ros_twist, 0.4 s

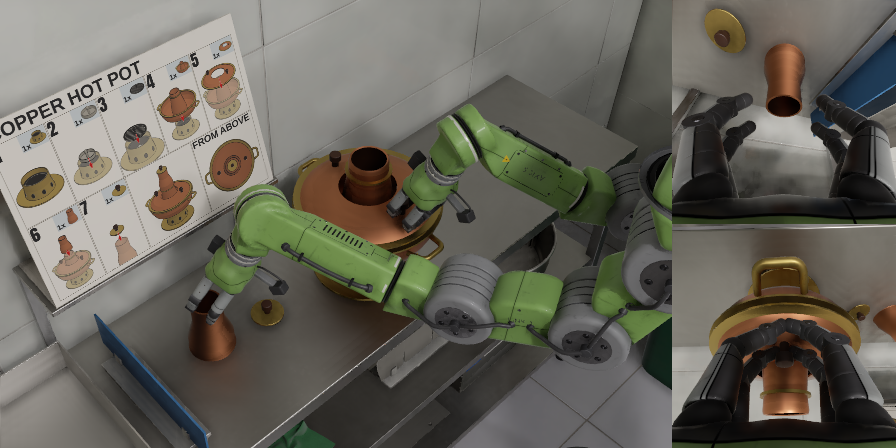R 533 65 201, 38 -5 -92, 14 99 0, 0, tips 18 -2 145, 18 6 145, -18 11 146, -18 -11 146. L 701 375 151, 42 9 -90, -21 98 0, 70, tips 19 43 146, 18 -43 147, -18 -43 146, -18 42 146. Base. Camera -30 956 1234, 45 -55 -71, -78 -63 0

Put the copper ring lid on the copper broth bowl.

right_twist: {linear: {x: 0.001, y: 0.000, z: -0.017}, angular: {x: 0.00, y: 0.00, z: 0.00}}
right_gripper: {position: 0.000}
right_thumb: {thumb_x: 0.000, thumb_y: 0.000, thumb_z: 0.000}
right_index: {index_x: 0.000, index_y: 0.000, index_z: 0.000}
right_middle: {middle_x: 0.000, middle_y: 0.000, middle_z: 0.000}
right_ring: {ring_x: 0.000, ring_y: 0.000, ring_z: 0.000}
left_twist: {linear: {x: 0.000, y: 0.000, z: 0.000}, angular: {x: 0.00, y: 0.00, z: 0.00}}
left_gripper: {position: 0.070}
left_thumb: {thumb_x: 0.000, thumb_y: 0.000, thumb_z: 0.000}
left_index: {index_x: 0.000, index_y: 0.000, index_z: 0.000}
left_middle: {middle_x: 0.000, middle_y: 0.000, middle_z: 0.000}
left_ring: {ring_x: 0.000, ring_y: 0.000, ring_z: 0.000}
cmd_vel: {linear: {x: 0.000, y: 0.000}, angular: {z: 0.000}}
